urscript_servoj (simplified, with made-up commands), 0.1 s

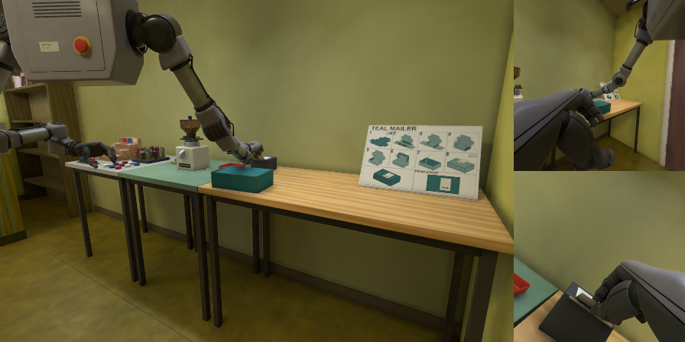R joints 19 22 42 -119 -20 145, 647 -495 874, 60 -35 -72, 62 -36 69, 0, tips 15 41 124, 21 53 125, 5 53 126, -12 41 57, -27 38 53. L joints -22 25 120 100 -84 -40, 214 121 933, -47 -64 -61, -48 76 -44, 48, tips 15 -16 124, 23 -79 125, 5 -78 125, -14 -79 122, -35 -79 109. Torso joints 692. Base. Camera -833 -515 1110, 98 1 -21, 1 -100 -2
right: servoj([0.3398, 0.3820, 0.7357, -2.0756, -0.3484, 2.5356])
right: rq_move(255)
right: set_thumb([0.015, 0.041, 0.124])
right: set_index([0.021, 0.053, 0.125])
right: set_middle([0.005, 0.053, 0.126])
right: set_ring([-0.012, 0.041, 0.057])
right: set_little([-0.027, 0.038, 0.053])
left: servoj([-0.3858, 0.4376, 2.0989, 1.7409, -1.4659, -0.6973])
left: rq_move(127)
left: set_thumb([0.015, -0.016, 0.124])
left: set_index([0.023, -0.079, 0.125])
left: set_middle([0.005, -0.078, 0.125])
left: set_ring([-0.014, -0.079, 0.122])
left: set_little([-0.035, -0.079, 0.109])
set_torso([0.692])
set_base([0.000, 0.000, 0.0000])

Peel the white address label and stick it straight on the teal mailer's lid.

right: servoj([0.3372, 0.3838, 0.7469, -2.0507, -0.3430, 2.5124])
right: set_thumb([0.016, 0.052, 0.120])
right: set_index([0.021, 0.047, 0.123])
right: set_middle([0.005, 0.046, 0.123])
right: set_ring([-0.012, 0.042, 0.055])
right: set_little([-0.027, 0.039, 0.051])
left: set_thumb([0.015, -0.015, 0.124])
left: set_middle([0.005, -0.079, 0.125])
